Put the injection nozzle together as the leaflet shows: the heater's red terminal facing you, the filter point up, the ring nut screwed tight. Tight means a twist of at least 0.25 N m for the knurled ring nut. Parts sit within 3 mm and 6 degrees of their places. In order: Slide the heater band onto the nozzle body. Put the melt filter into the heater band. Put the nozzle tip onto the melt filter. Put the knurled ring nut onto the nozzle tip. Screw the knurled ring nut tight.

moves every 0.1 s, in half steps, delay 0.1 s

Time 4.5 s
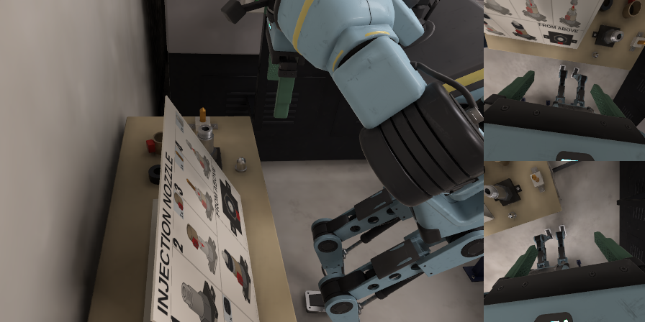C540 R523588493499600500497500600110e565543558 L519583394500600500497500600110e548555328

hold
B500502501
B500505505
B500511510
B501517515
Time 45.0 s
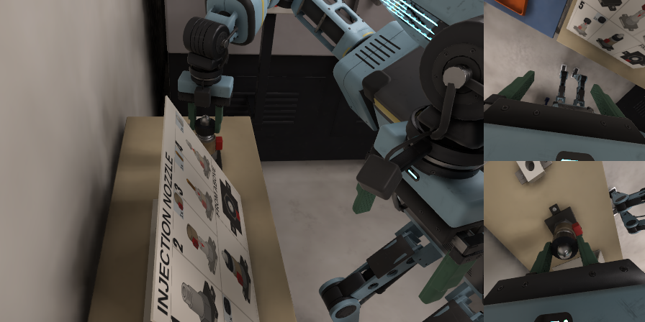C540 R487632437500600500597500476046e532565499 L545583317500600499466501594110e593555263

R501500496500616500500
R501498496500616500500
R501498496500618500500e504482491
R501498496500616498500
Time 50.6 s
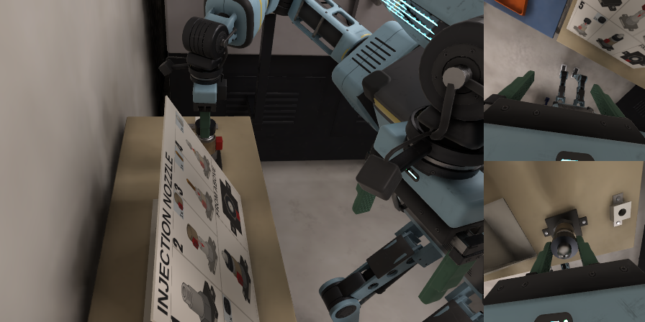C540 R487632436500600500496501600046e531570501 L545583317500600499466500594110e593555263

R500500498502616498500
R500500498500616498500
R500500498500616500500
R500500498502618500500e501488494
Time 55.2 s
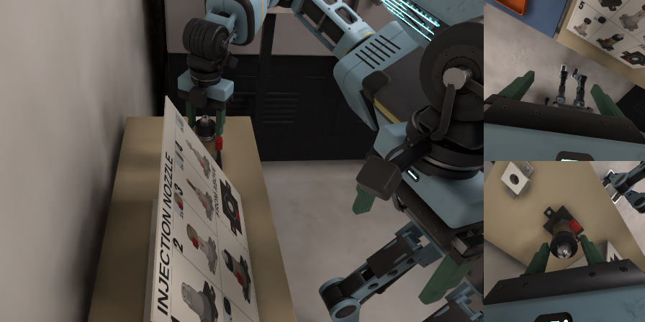C540 R487632436500600499595500470060e532565499 L545583316500600499466500594110e593555263

R500500500500384500500e495518505
R500500500498386500500
R500500500498386500500
R500500500500386500500
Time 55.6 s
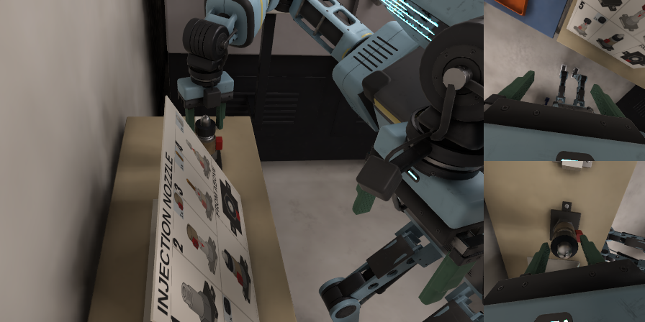C540 R487632436500600500584500554060e531568500 L545583316500600499466500594110e593555263

R500500500500384500500
R500500500498386500500e495516503
R500500500498384500500
R500500500500388500500
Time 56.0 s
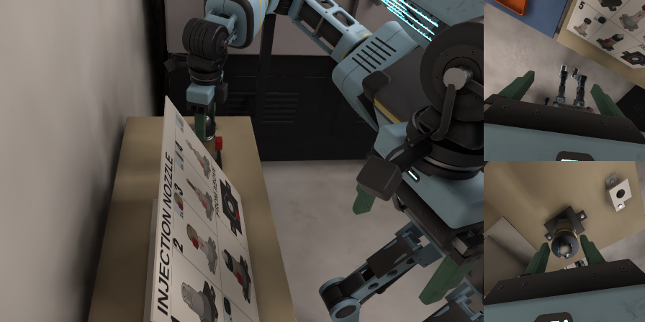C540 R487632436500600500514500599060e531570500 L545583316500600499466500594110e593555263

R500500500500404500500
R500500500500426500460
R500500500500458500460
R500500500500486500460
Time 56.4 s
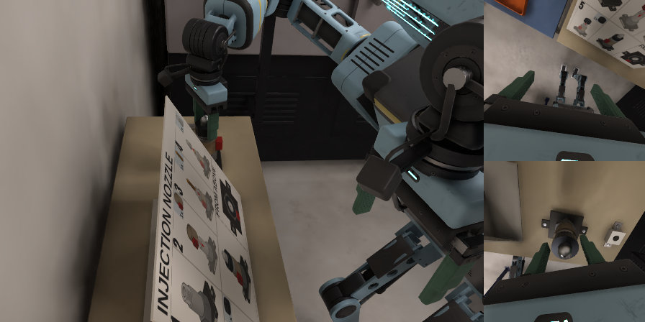C540 R487632436500600500445500584057e530572501 L545583316500600499466500594110e593555263

R502500498500498500460
R502500498500504500490
R502500498500530500490
R502500498500560500490e500502500
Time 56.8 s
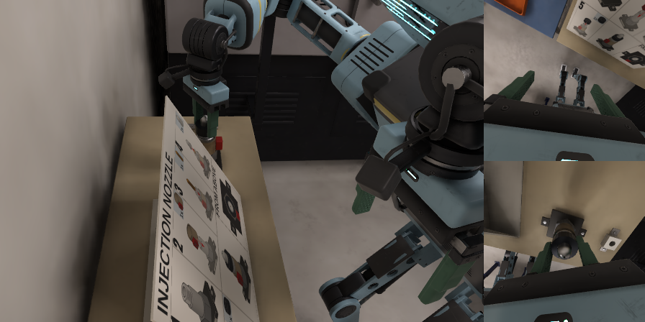C540 R487632436500600500441500581046e530572501 L545583316500600499466500594110e593555263

R502500498500588500500
R502500498500608500500
R502500498500616500500
R502500498500616500500e502492498
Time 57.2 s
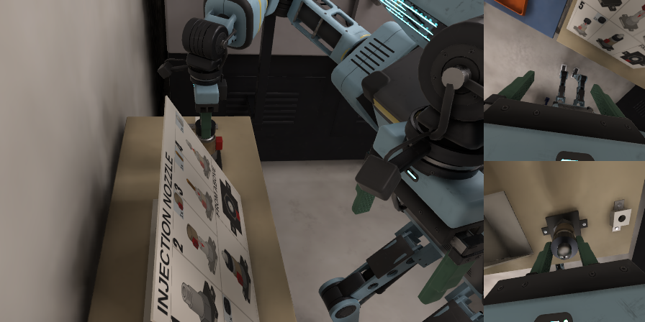C540 R487632436500600500497500600046e531571501 L545583316500600499466501594110e593555263

R503500496500616500500
R503500496502616500500
R501500496502618498500
R501500496500618498500e499490494
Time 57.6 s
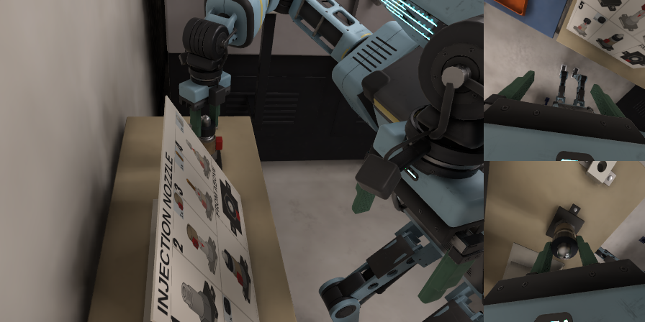C540 R487632437500600499574501568046e531568500 L545583317500600499466501594110e593555263

R501500496500616498500
R501500496500618498500
R501500496500616498500
R501500496500618498500e501484492
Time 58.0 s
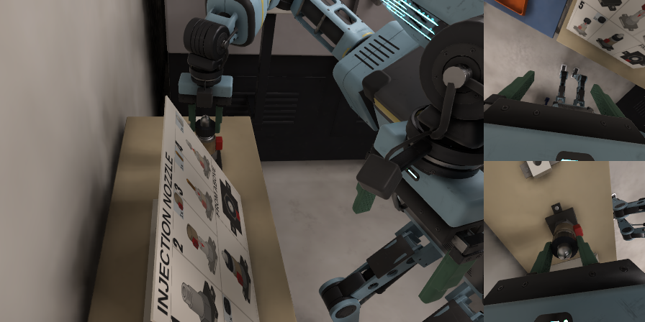C540 R487632437499600499599501488046e532566499 L545583317500600499466501594110e593555263

R501500496500618498500
R501500496500618498500
R501500496500616498500
R499500496500616498500e502480488
